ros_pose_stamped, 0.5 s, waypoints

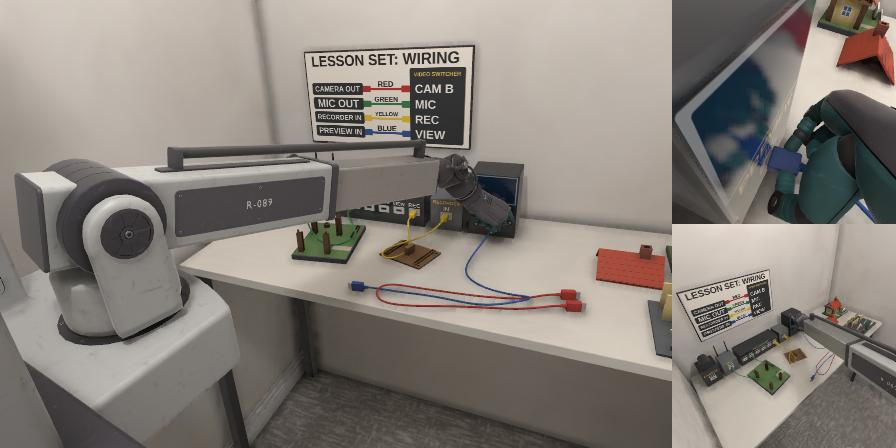R 913 -215 37, 43 18 -88, 18 -98 -11, 0, tips 13 33 104, 18 62 104, 7 33 70, -8 29 64, -17 31 56. Base. Camera -205 -535 596, 73 53 -43, 56 -83 -8
pose: {position: {x: 0.9128, y: -0.2151, z: 0.0365}, orientation: {x: -0.967, y: -0.077, z: -0.231, w: 0.076}}
gripper: {position: 0.0000}
thumb: {thumb_x: 0.0125, thumb_y: 0.0328, thumb_z: 0.1039}
index: {index_x: 0.0184, index_y: 0.0621, index_z: 0.1036}
middle: {middle_x: 0.0067, middle_y: 0.0326, middle_z: 0.0698}
ring: {ring_x: -0.0078, ring_y: 0.0290, ring_z: 0.0637}
little: {little_x: -0.0170, little_y: 0.0305, little_z: 0.0560}
base: {forward: 0.0000, left: 0.0000, turn_left: 0.000}

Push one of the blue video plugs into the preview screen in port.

pose: {position: {x: 0.9167, y: -0.2121, z: 0.0370}, orientation: {x: -0.970, y: -0.026, z: -0.234, w: 0.057}}
thumb: {thumb_x: 0.0199, thumb_y: 0.0533, thumb_z: 0.0920}
index: {index_x: 0.0227, index_y: 0.0430, index_z: 0.0908}
middle: {middle_x: 0.0066, middle_y: 0.0326, middle_z: 0.0698}
ring: {ring_x: -0.0087, ring_y: 0.0288, ring_z: 0.0625}
little: {little_x: -0.0165, little_y: 0.0306, little_z: 0.0565}
